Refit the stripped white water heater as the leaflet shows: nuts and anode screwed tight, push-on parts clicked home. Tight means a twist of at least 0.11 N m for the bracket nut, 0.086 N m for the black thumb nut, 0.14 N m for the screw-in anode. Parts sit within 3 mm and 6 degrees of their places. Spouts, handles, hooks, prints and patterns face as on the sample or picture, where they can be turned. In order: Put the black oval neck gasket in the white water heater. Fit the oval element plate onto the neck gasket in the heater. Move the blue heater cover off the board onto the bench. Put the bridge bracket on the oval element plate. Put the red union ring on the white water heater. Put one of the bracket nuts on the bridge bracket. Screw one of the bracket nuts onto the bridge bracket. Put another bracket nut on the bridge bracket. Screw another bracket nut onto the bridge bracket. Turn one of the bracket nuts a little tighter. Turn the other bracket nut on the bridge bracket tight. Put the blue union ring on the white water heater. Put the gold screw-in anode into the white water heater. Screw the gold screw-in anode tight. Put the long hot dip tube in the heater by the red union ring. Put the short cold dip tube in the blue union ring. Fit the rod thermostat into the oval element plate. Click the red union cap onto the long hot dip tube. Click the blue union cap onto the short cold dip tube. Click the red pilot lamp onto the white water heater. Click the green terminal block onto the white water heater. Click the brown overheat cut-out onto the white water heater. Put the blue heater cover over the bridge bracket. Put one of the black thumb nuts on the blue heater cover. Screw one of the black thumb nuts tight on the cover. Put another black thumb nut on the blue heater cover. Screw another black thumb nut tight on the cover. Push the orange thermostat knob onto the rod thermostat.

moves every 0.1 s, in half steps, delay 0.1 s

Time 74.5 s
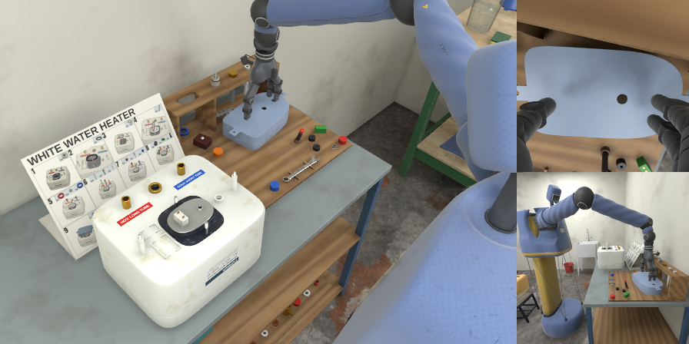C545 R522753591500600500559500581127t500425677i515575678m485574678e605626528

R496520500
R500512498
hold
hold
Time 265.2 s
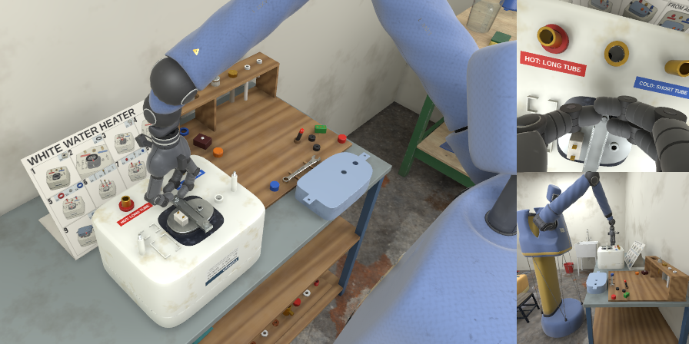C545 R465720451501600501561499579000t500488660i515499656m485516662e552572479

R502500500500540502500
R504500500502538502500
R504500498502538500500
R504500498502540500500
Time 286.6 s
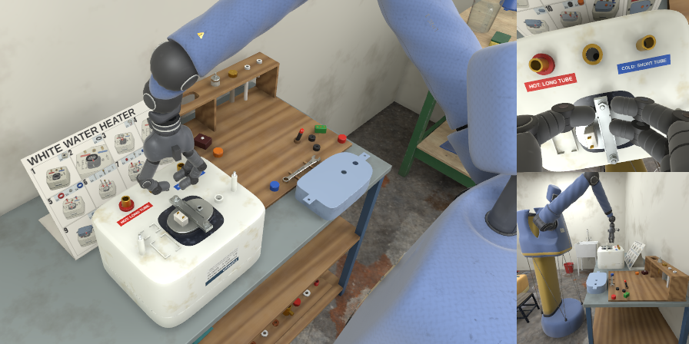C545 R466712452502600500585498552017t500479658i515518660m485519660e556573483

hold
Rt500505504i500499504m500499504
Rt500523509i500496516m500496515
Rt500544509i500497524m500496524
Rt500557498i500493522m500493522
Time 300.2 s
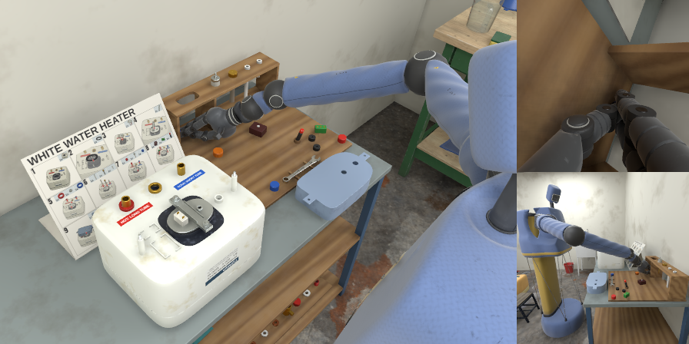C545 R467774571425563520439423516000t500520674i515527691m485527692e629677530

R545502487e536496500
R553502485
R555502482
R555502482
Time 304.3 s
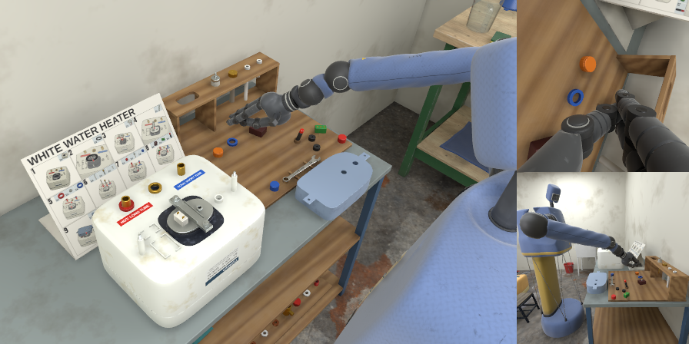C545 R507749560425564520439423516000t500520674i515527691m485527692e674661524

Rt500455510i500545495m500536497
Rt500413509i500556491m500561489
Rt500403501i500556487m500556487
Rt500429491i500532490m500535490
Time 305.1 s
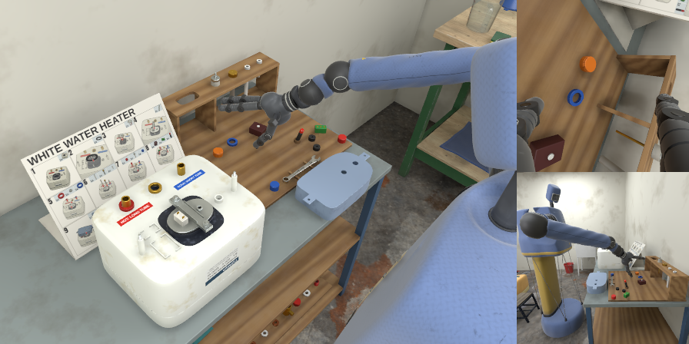C545 R507749560425564520439423516152t500408675i515586682m485592679e674661524

Ri500505498
R500492498t500505501i500500498m500495500
R498476498t500509503i500500499m500496501
R498466498500498496500t500502500i500502497m500500498
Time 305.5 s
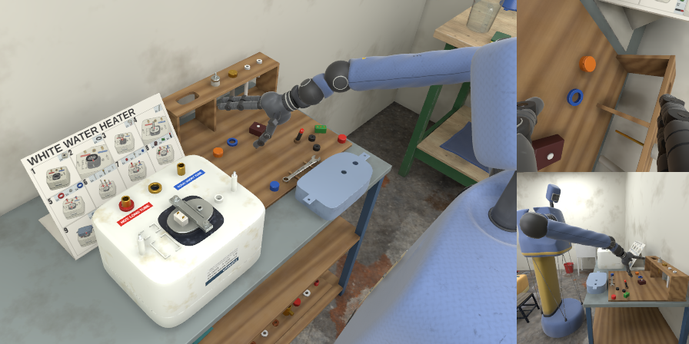C545 R507749560425564520439423516152t500410676i515587681m485588681e674661524

R494476500499494486500t500505502i500500499m500500499
R490496505498492474500t500516504i500489502m500489502
R488510507498490468500t500500499i500499499m500498499
R488518507498488464500t500506502i500497501m500496501
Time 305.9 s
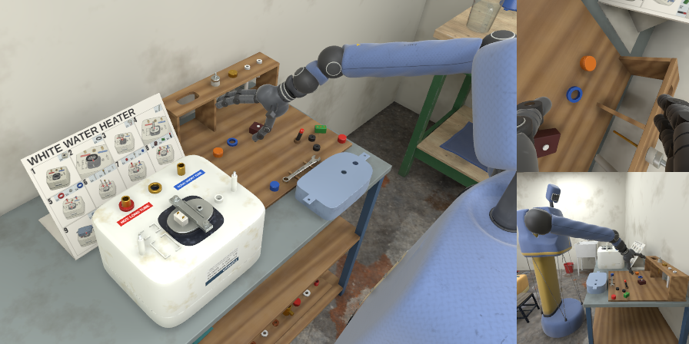C545 R506746561433572516429431514138t500421679i515582681m485582681e669657526

R488520507498486464500t500491497i500506497m500506497e405464524
R488518505498488464500i500503498m500504498
R488518505498488462500m500503498
R486518505498488462500t500506499i500498499m500497499
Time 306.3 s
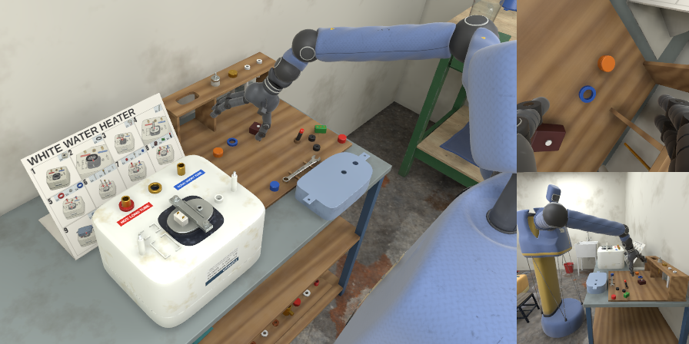C545 R504752563452587509413451507149t500414677i515585679m485586679e651651530

R486520507498488462500t500514500i500489500m500489500
R488522507498488462500m500489500
R488522505498488464500t500508500i500490500m500490500
R486522505498488464500t500504500i500490499m500490499
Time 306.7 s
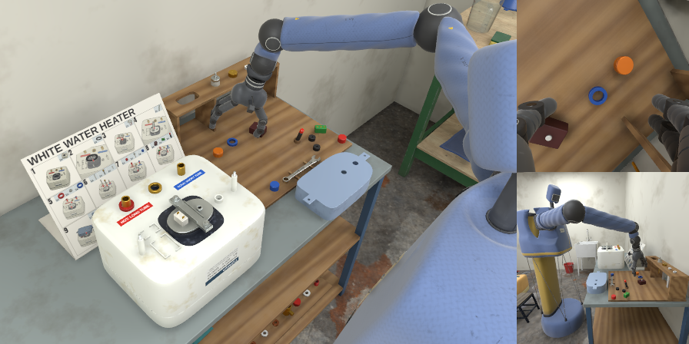C545 R502757565476597503403476499126t500427677i515575679m485575679e626645532

R488520503498488466500t500503499i500490499m500490499
R488520501500490470500t500504500i500489500m500489500
R494522500501494482500t500507500i500488500m500488500
R498522500501496492500t500508500i500488500m500488500e455508491
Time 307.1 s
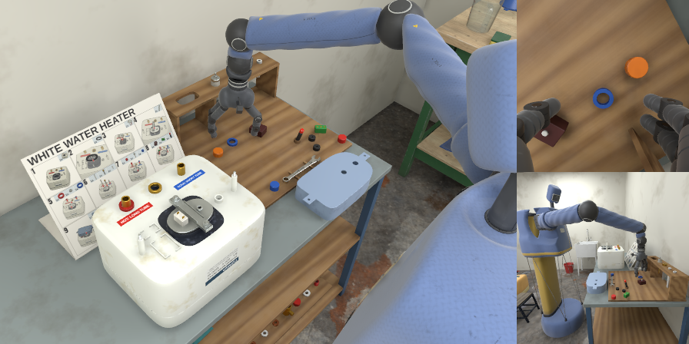C545 R500762566497600500400497492109t500431677i515563678m485562678e601643529

R502512498t500508500i500488500m500488500e478506495
R500502496500500498500t500508500i500488497m500488497
Rt500508500i500488492m500488491
Rt500509500i500488487m500487486
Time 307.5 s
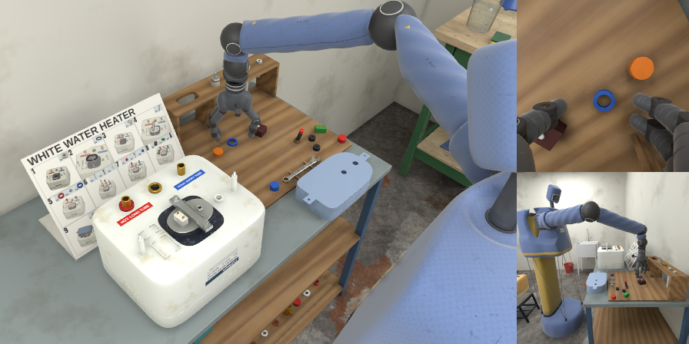C545 R500765566500600500400500491083t500441677i515547676m485547676e596643528

Rt500509500i500488485m500488486
R500496498t500511493i500496493m500496493
Rt500512488i500497495m500497496
Rt500512484i500497498m500498498
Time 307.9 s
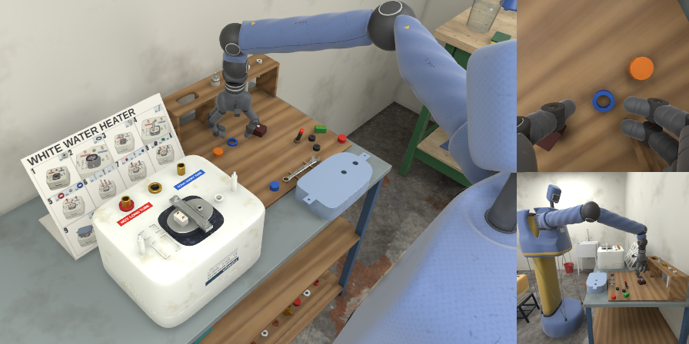C545 R500765566500600500400500491058t500454673i515535662m485534662e596643528

Rt500511490i500500499m500500499
Rt500509499i500494497m500495497
Rt500498501i500499499m500499499
Rt500499497i500499500m500499500
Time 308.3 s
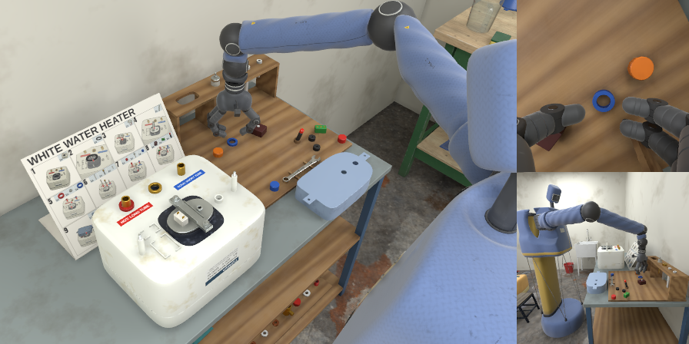C545 R500765566500600500400500491041t500468662i515531659m485531659e596643528

Rt500500496m500501501
R500504496t500503498i500497499m500497499
R502518496t500500499i500501500m500501500
R502528496502500502500t500500499i500501500m500501500
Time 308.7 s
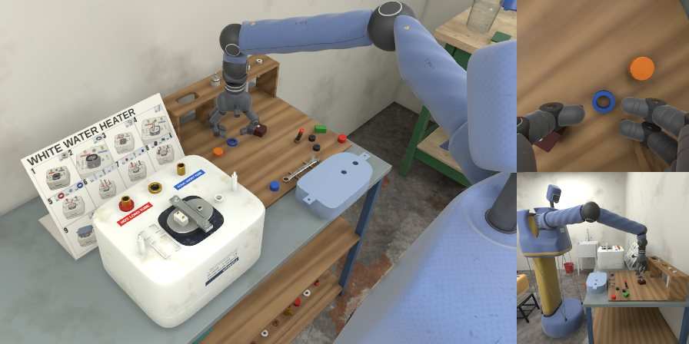C545 R500766566500600500400500491040t500467659i515530659m485530659e596643528

R502530498
R500528498
R500524496
R500518496
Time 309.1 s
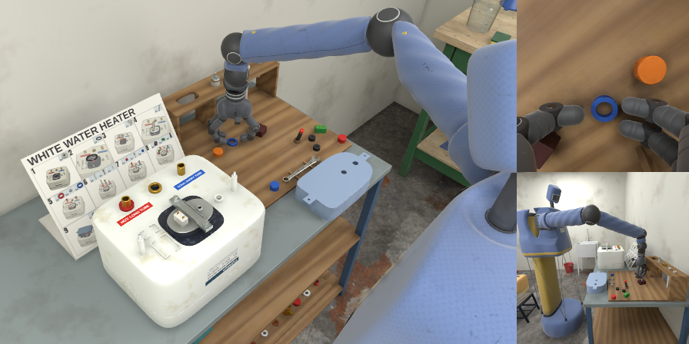C545 R500774566499600501400499491042t500467658i515531660m485531660e596648528

hold
hold
Rt500504500i500497500m500497500
Rt500506500i500495500m500496500
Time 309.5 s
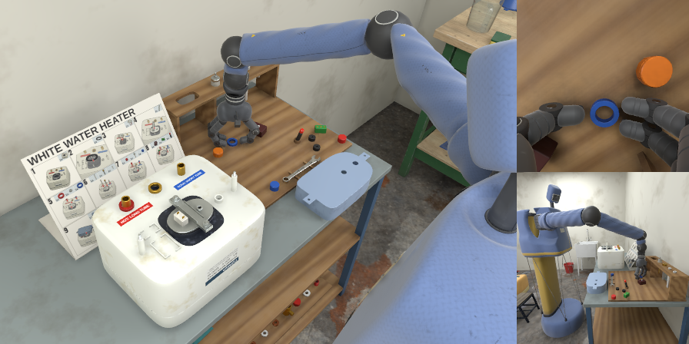C545 R500775566499600501400499491041t500467658i515531660m485531660e596649528

Rm500496500
Ri500496500m500496500
Rt500502501i500496501m500496501
Ri500496500m500496500
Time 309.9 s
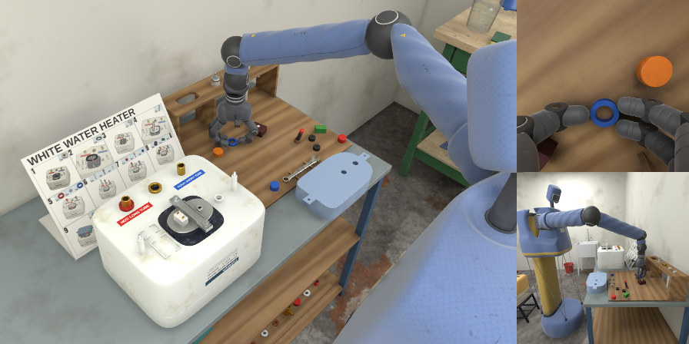C545 R500775566499600501400499491031t500473658i515526660m485526660e596649528

Rt500503500i500495500m500495500
Rt500499500i500499500m500495500
Rm500495500
Rt500501499i500499499m500500499
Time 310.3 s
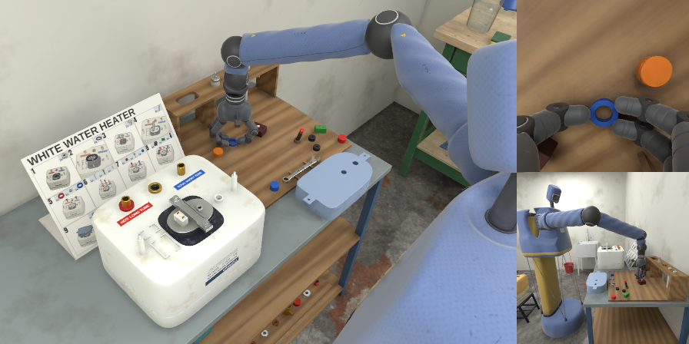C545 R500775566499600501400499491028t500472659i515523660m485522660e596649528

Rt500504498i500497499m500500499
Ri500498499m500501499
Rt500502500
Rt500502499m500499499
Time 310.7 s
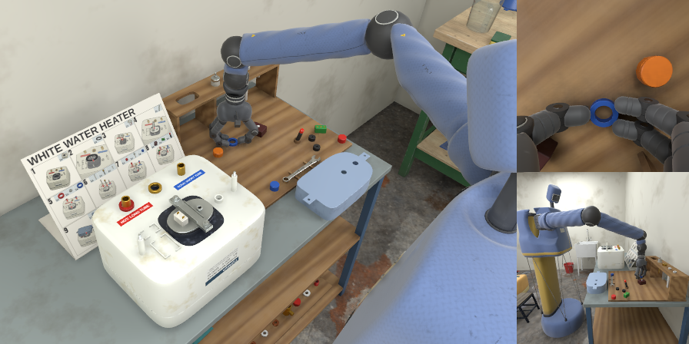C545 R500775566499600501400499491027t500474658i515523660m485523660e596649528

Ri500498499
hold
Rt500503499i500497499m500498500
hold
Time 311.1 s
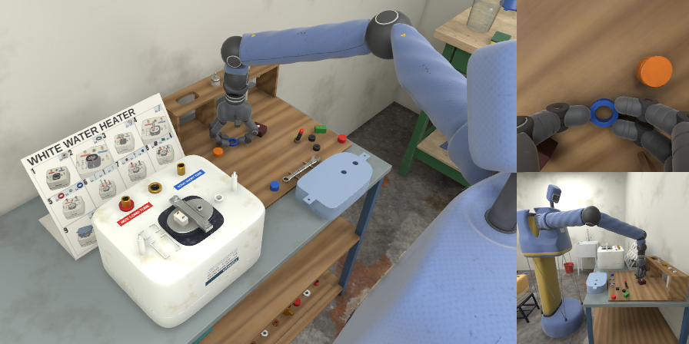C545 R500775566499600501400499491027t500474658i515523660m485523659e596649528

R500492496m500497500
R500486496t500503499i500496499
R500474496m500497499
R499462492t500504499
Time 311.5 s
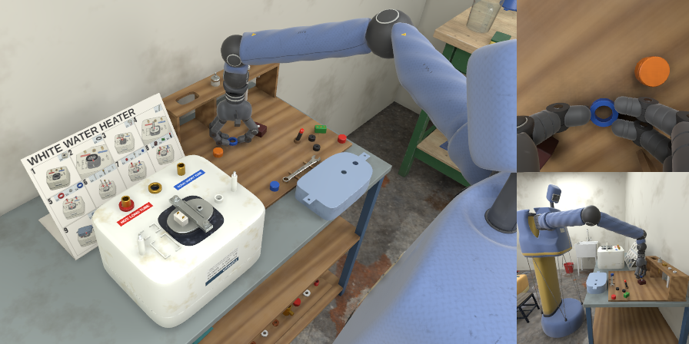C545 R500773566499600501400499491026t500474658i515522660m485522660e596648529

R494448474
R489440451e500466498
R486432433e502460498
R483426425i500496498e496444494
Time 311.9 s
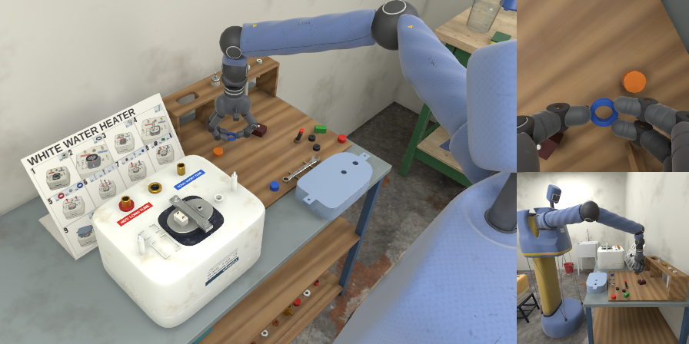C545 R498763559498600501400499491025t500475658i515522660m485522660e598643529

R483426425m500497499e487440491
R483428423t500504499i500496499e487452491
R481430421e487450489
R479428421e479436483
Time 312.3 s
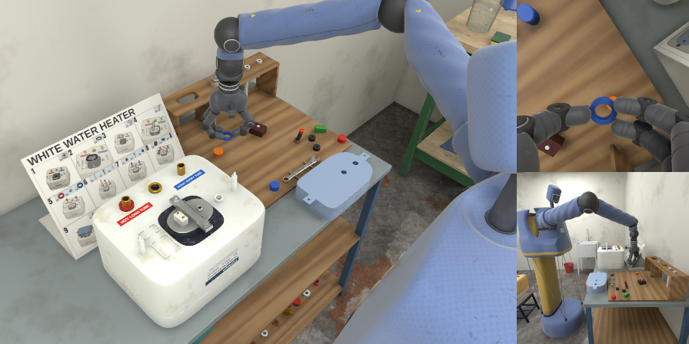C545 R495748543499600501400499491024t500475659i515522660m485521660e598630527

R477430419e479444483
R477434417e479458485
R473438418500498500500e471444478
R471440418e464442474
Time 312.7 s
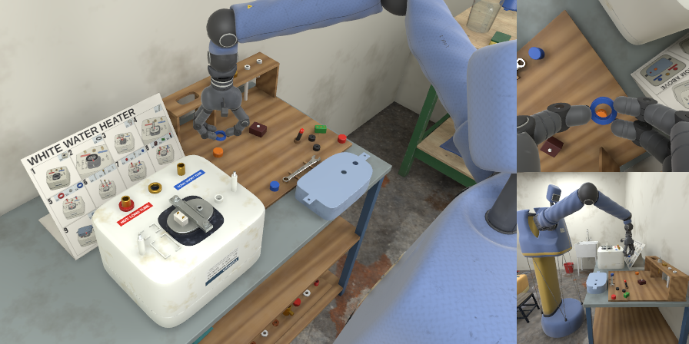C545 R490733526498600501400498491024t500475659i515522660m485521660e596617524

R466444412e462460476
R462452412e461476480
R458458412e450464471
R454466411e443452462
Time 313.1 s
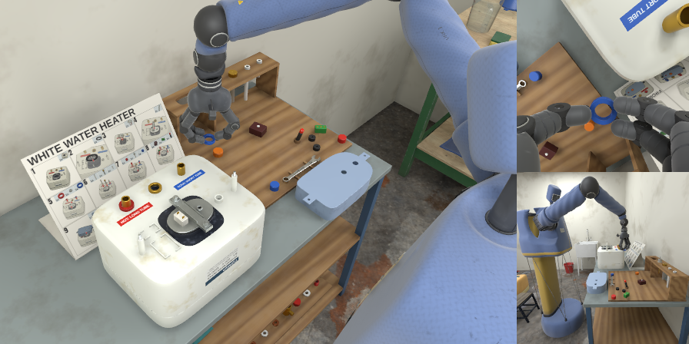C545 R481722505498600502401498490024t500475659i515522660m485521660e585604517

R450470409e439464462
R450472409e442484470
R453478417e444494474
R459486426e450500477
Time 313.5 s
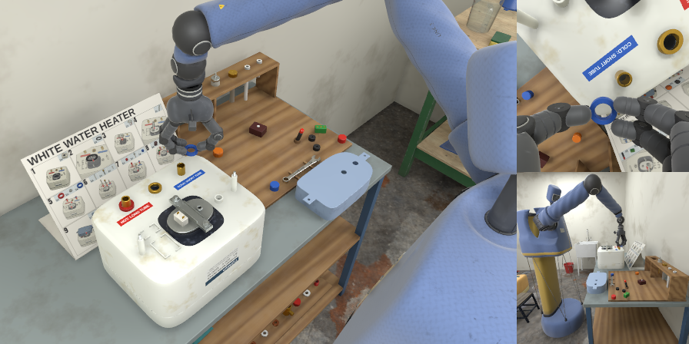C545 R472716489498600502401499490024t500475659i515522660m485521660e576598510

R473502450e463510486
R488520475e480520499
R497520492
R500506498
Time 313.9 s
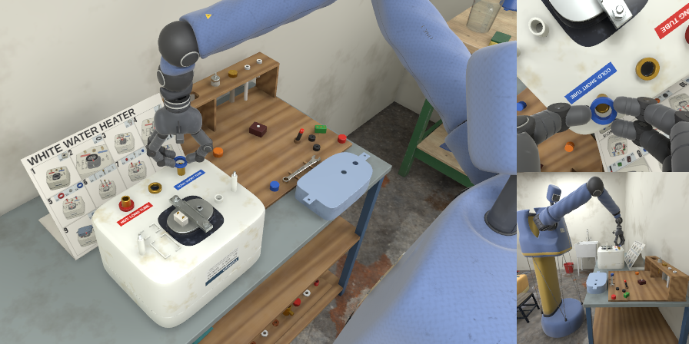C545 R467719480499600501400499490024t500475659i515522660m485521660e568599507

hold
hold
hold
R500502500500500498500
R502506502500500496500
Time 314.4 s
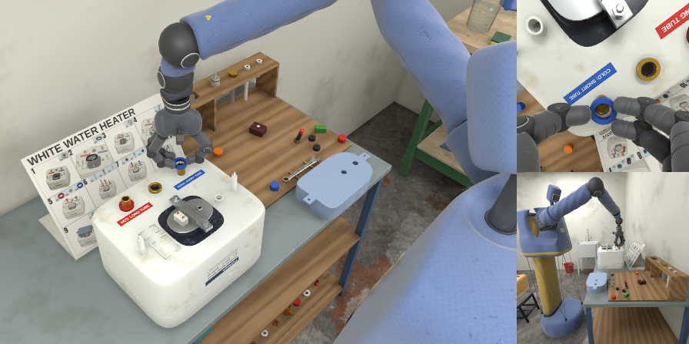C545 R467719480498600501401499490024t500475659i515522660m485521660e567599507

R502508500
R500508498
R500496496i500495498
hold
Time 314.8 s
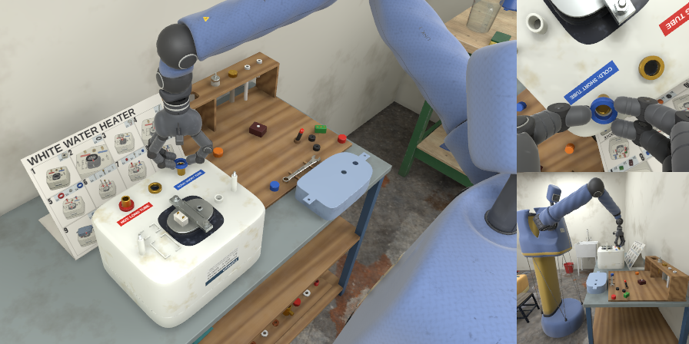C545 R467720481500600501400500490025t500475658i515522661m485521660e566600507

hold
hold
hold
hold
R502500498
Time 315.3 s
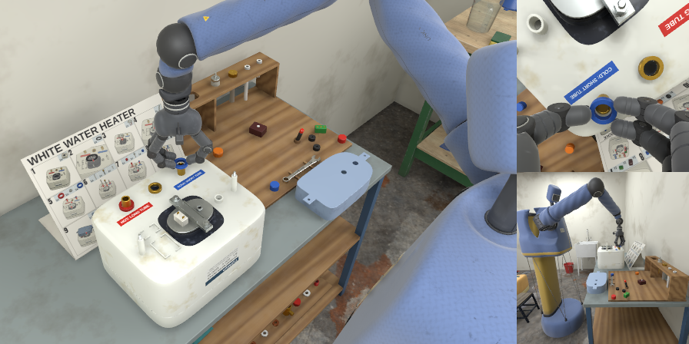C545 R467720481500600501401500490024t500475659i515522660m485521660e566600507

hold
R500500498
hold
hold
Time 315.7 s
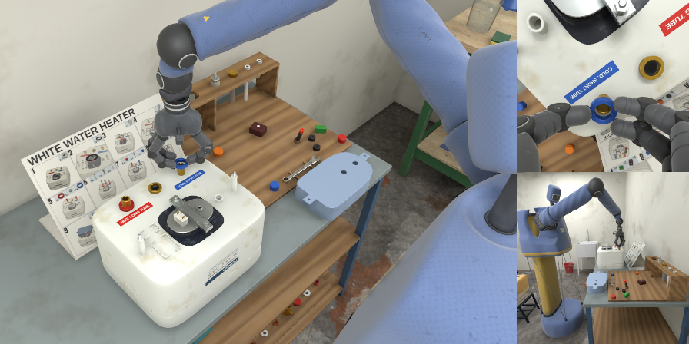C545 R467720481500600501401500490024t500475659i515522660m485521660e567600507

R500498494
hold
R502498496
hold
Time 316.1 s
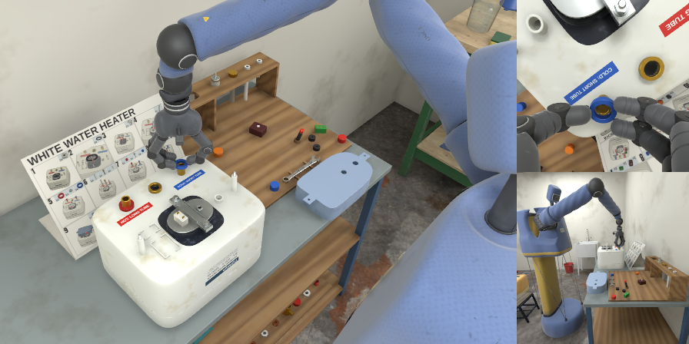C545 R467720480500600501401500490024t500475659i515522660m485521660e566600507

R502498498
R502498500
R500498502
hold
R498498498t500505498i500494497m500497499
